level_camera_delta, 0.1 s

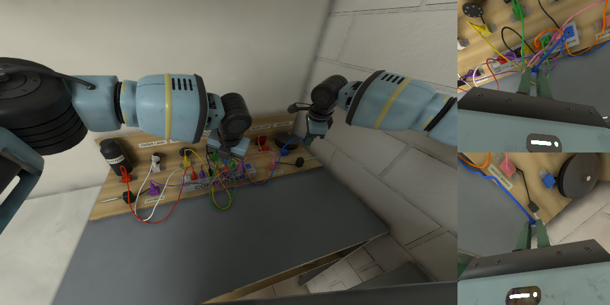R 307 346 484, 12 97 22, 22 -24 95, 12. L -11 351 381, -10 94 31, 94 20 -29, 12. Base. Head -4 40. Camera 522, 0 64 77, 100 0 0

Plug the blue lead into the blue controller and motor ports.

R498496520504508514488 L540509527513490490488 B500500500 E500499
